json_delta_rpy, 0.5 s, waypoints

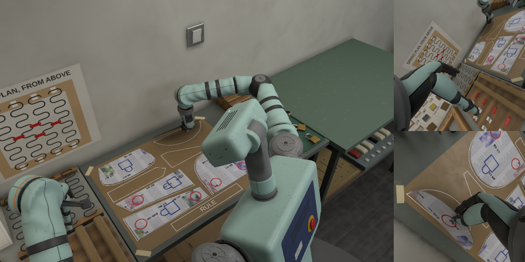R 612 -343 871, 65 -26 -71, -66 26 -70, 0, tips 13 35 105, 18 46 105, 3 45 106. L 465 329 1142, 0 0 -100, -77 64 0, 81, tips 13 10 103, 18 -89 104, 3 -90 105. Base. Camera -69 554 1800, 43 -63 -65, -84 -54 -3

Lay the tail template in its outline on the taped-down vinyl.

{"right": {"position": {"x": 0.5, "y": 0.3, "z": -7.7}, "rotation": {"roll": 0.0, "pitch": -0.3, "yaw": 0.1}, "thumb": {"thumb_x": 0.9, "thumb_y": 12.6, "thumb_z": -4.6}, "index": {"index_x": -1.3, "index_y": -6.0, "index_z": -2.2}, "middle": {"middle_x": 0.6, "middle_y": -5.6, "middle_z": -2.7}}, "left": {"position": {"x": 0.0, "y": -0.4, "z": 0.1}}, "base": {"forward": 0.1, "left": 0.4, "turn_left": 0.0}}
